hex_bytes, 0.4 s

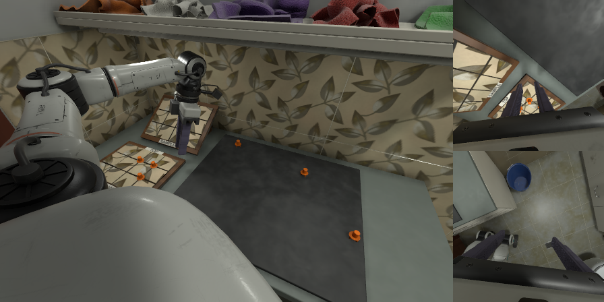R 477 256 -170, 0 100 0, 56 0 -83, 128. L -150 403 535, -23 97 -9, 39 0 -92, 32. Base. Head 56 38. Camera 476, 0 62 79, 100 0 0

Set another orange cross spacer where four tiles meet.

800800800800800800000AE284174A8E380EB9DC03800800800800800
